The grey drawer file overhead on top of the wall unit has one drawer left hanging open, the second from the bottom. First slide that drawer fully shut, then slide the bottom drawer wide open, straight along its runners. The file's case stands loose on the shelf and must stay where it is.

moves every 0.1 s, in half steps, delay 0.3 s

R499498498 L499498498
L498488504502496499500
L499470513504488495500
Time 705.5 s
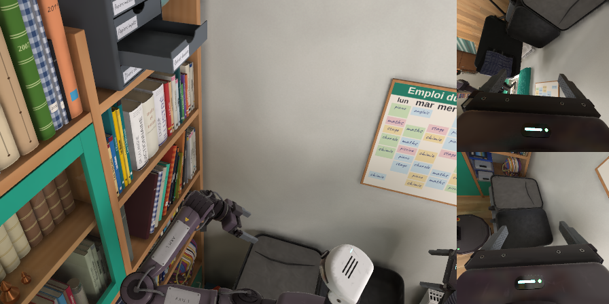C537 R680774455453567558546463581110e701750343 L531755479576564511485500599110e448740405

L498448524506480491500
R499500496 L495430531508472487500
L494422532508470484500
L494420532509470481500
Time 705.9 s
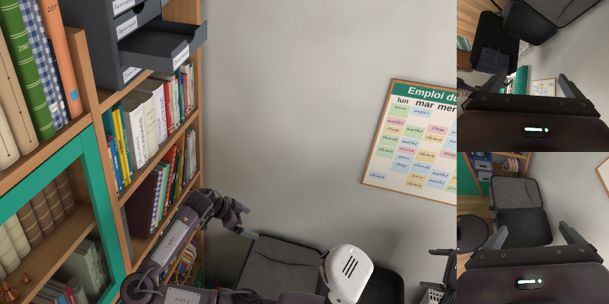C537 R680774455453567557546463581110e701750344 L531751481576562517479499598110e448740405

L494422532508470480500
L492422530509470479500
L491422529508472477500
L490422527508474477500
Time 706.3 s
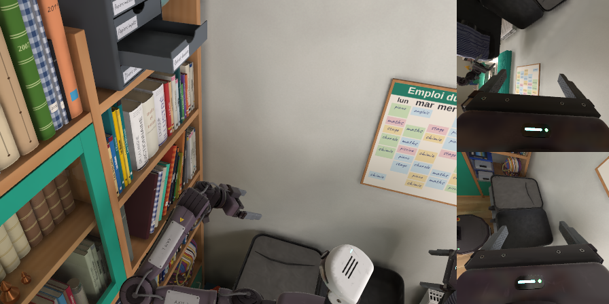C537 R680774455453567557546463581110e701750343 L530732490577549540455498589110e448742405

L489424525508476477500
L488426524508476474500e501512519
L488426524507476473500e501512522
L486426522508476474500
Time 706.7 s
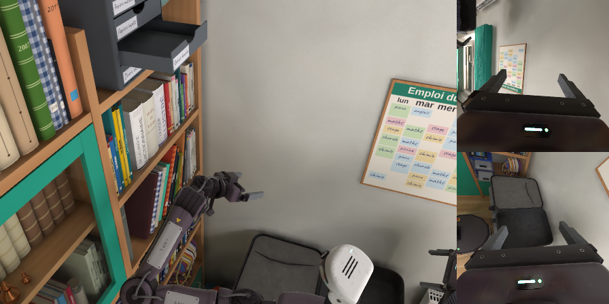C537 R680774455453567557546463581110e701750344 L528715497574533558438503578110e448743407

L486428522510478473500
L485428521509478471500
L484428519509480471500
L484430519510480470500
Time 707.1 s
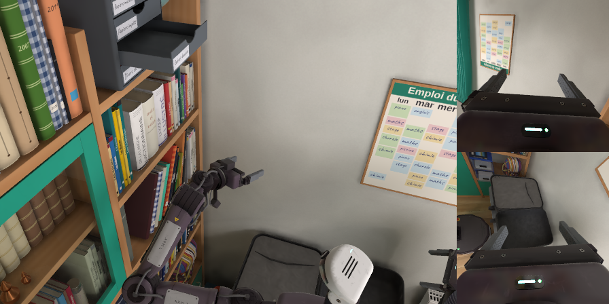C537 R680774455453567557546463581110e701750344 L525699502567515572426512566110e448745411

L483432517510482470500
L482432516510482470500
L482432516510482470500
L482434516512484469500
